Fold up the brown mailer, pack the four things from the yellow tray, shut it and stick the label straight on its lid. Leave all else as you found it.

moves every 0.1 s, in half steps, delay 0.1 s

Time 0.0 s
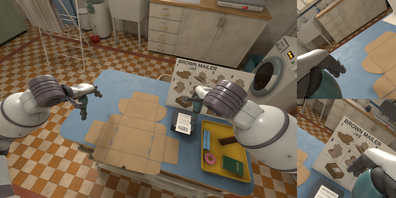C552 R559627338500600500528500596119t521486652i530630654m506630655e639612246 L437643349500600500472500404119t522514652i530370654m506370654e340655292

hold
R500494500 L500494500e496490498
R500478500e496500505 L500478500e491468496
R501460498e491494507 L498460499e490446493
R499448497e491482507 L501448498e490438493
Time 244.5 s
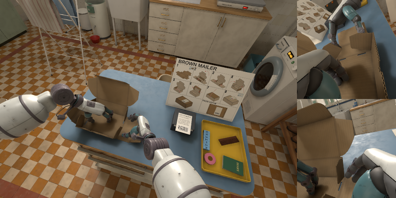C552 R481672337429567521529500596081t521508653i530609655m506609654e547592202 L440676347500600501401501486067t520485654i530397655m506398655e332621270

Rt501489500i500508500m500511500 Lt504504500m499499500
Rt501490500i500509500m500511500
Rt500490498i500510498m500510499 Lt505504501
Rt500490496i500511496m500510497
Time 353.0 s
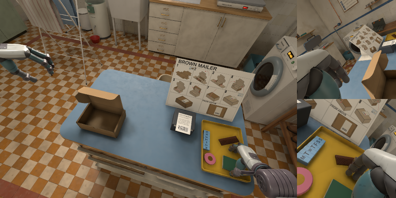C552 R614676295501600502536498593099t521498653i530617654m506618654e599629155 L393603358529595510416530455057t521480653i530404655m506403655e305599252

R500506500t500507500i500494500m500494500
Rt500508500i500494500m500495500
Rt500508500i500494500m500495500
Rt500508500i500494500m500495500
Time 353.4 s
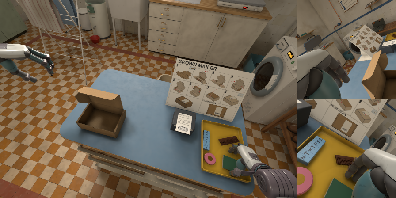C552 R614676295501600502536498593087t521503652i530608654m506612654e599629155 L393603358529595510416530455057t521480653i530404655m506403655e305599252

Rt500508501i500494500m500495501
Rt500508501i500494500m500495501
Ri500495500m500495500
R500508500i500495500m500495500
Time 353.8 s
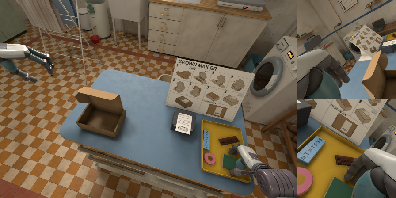C552 R614676295501600502536498593076t521507653i530601654m506606655e599629155 L393603358529595510416530455057t521480653i530404655m506403655e305599252

Ri500495500m500495500
Rt500505500i500495500m500495500
Ri500495500m500495500
Rt500506500i500495500m500495500
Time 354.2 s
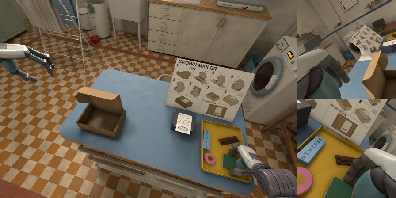C552 R614676295501600502536498593069t521508653i530595654m506600654e599629155 L393603358529595510416530455057t521480653i530404655m506403655e305599252

Rt500506500i500495500m500495500
Rt500506500i500499500m500495500
Rt500501500i500501500m500495500
Rm500495500
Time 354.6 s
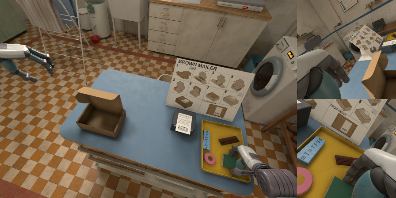C552 R614676295501600502536498593063t521510653i530593655m506593654e599629155 L393603358529595510416530455057t521480653i530404655m506403655e305599252

Rt501503500i500499500m500500499
Rt501508500i500496499m500500499
Rt501512500i500494499m500499499
Rt501514500i500493499m500497500
hold
Rm500497500
Rm500496499
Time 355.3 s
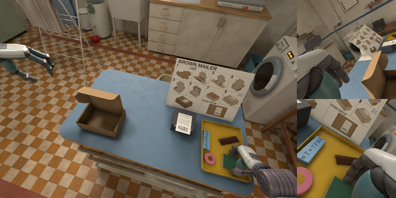C552 R614676295500600501536499593061t521511653i530591654m506592654e599629155 L393603358529595510416530455057t521480653i530404655m506403655e305599252

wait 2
R500502500
R500496500
R499486502
R499478502
R500468500
R500460500
